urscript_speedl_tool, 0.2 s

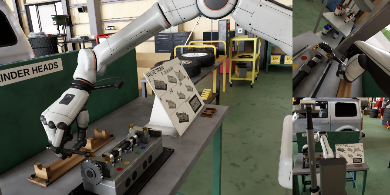R -243 368 664, -8 100 -5, -45 -8 -89, 0, tips 25 52 154, 26 82 156, 9 64 89, -14 62 79, -31 59 72. Base. Camera 476, -2 29 96, 100 6 0

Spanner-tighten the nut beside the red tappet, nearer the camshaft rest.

speedl(in_tool([0.005, -0.016, -0.003, 0.02, -0.02, 0.29]), a=5)
rq_move(254)
set_thumb([0.000, 0.000, 0.000])
set_index([0.000, 0.000, 0.000])
set_middle([0.000, 0.000, 0.000])
set_ring([0.000, 0.000, 0.000])
set_little([0.000, 0.000, 0.000])
set_base([0.000, 0.000, 0.00])
